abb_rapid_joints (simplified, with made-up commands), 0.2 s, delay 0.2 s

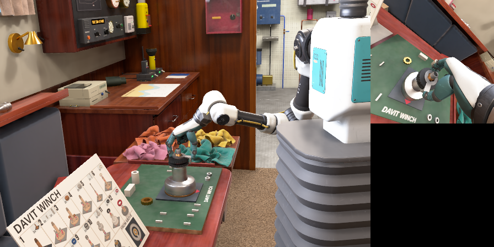R joints -9 29 121 9 -72 33, 413 -359 167, 8 -2 -100, 95 -29 8, 62, tips 16 8 124, 23 86 126, 6 84 125, -10 43 56, -22 42 51. Torso joints 405. Base. Camera 478 971 677, -6 -96 -28, -100 7 -4
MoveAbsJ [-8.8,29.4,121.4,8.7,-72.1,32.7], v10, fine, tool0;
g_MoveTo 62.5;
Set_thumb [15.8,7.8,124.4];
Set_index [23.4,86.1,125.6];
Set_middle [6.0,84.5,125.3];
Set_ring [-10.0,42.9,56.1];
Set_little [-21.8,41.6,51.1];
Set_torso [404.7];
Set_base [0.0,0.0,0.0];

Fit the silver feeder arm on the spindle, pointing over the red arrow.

MoveAbsJ [-7.8,29.0,120.8,9.2,-72.9,32.1], v20, fine, tool0;
g_MoveTo 47.5;
Set_thumb [16.8,25.9,123.3];
Set_index [22.8,77.2,125.2];
Set_middle [5.8,75.2,123.9];
Set_ring [-10.2,42.4,55.8];
Set_little [-21.1,40.7,51.9];
Set_base [-0.1,0.0,0.0];
